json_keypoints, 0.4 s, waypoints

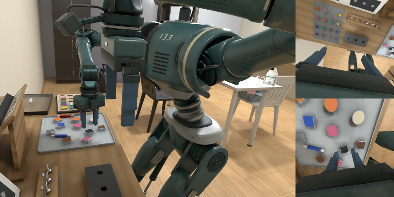R 328 -116 49, 0 1 -100, -95 -32 0, 39. L 333 316 309, 0 0 -100, 0 -100 0, 110. Base. Camera 428 661 455, -38 -86 -34, -92 37 9
{"right": {"points": [327.8, -117.3, 168.9, 355.6, -107.1, 49.0, 299.8, -125.6, 48.9]}, "left": {"points": [332.7, 316.4, 429.3, 332.9, 251.4, 309.3, 332.7, 381.4, 309.3]}, "base": [0.0, 0.0, 0.000]}

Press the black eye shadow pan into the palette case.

{"right": {"points": [328.7, -116.1, 153.6, 356.5, -105.9, 33.7, 300.7, -124.4, 33.6]}, "left": {"points": [332.7, 316.4, 429.2, 332.9, 251.4, 309.2, 332.7, 381.4, 309.2]}}
